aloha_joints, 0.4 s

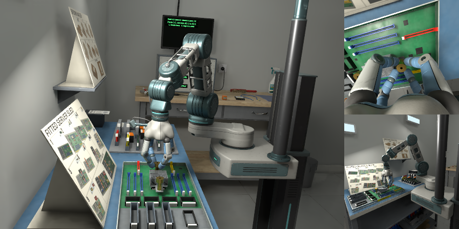R joints 14 -67 14 116 0 51 -158, 426 230 67, 0 0 -100, -86 -52 0, 26, tips 0 -22 157, 22 0 157, 0 22 157, -23 0 157. Torso joints 575. Base. Camera 513 1277 486, -12 -97 -22, -99 11 7
[0.251, -1.176, 0.240, 2.019, 0.001, 0.888, -2.759, 0.16, 0.000, -0.022, 0.157, 0.022, 0.000, 0.157, 0.000, 0.022, 0.157, -0.023, 0.000, 0.157, 0.575, 0.000, 0.000, 0.000]

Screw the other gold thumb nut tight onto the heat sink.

[0.254, -1.176, 0.242, 2.017, -0.004, 0.886, -2.072, 0.11, 0.000, -0.017, 0.156, 0.016, 0.000, 0.155, 0.000, 0.016, 0.155, -0.017, 0.000, 0.156, 0.575, 0.000, 0.000, 0.000]
